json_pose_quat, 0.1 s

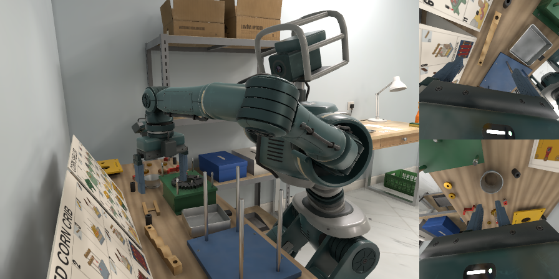R 495 -341 173, 6 -25 -97, 95 33 -2, 28. L 460 129 202, 0 -1 -100, -87 -50 0, 110. Base. Camera 455 783 455, -17 -96 -22, -98 18 -2
{"right": {"position": [0.495, -0.341, 0.173], "rotation": [0.098, 0.575, 0.808, -0.082], "gripper": 0.028}, "left": {"position": [0.460, 0.129, 0.202], "rotation": [0.002, 0.865, -0.502, 0.003], "gripper": 0.110}, "base": [0.000, 0.000, 0.000]}

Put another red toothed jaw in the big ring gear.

{"right": {"position": [0.528, -0.379, 0.157], "rotation": [0.069, 0.571, 0.816, -0.059]}, "left": {"position": [0.460, 0.129, 0.201], "rotation": [0.002, 0.865, -0.502, 0.002]}}
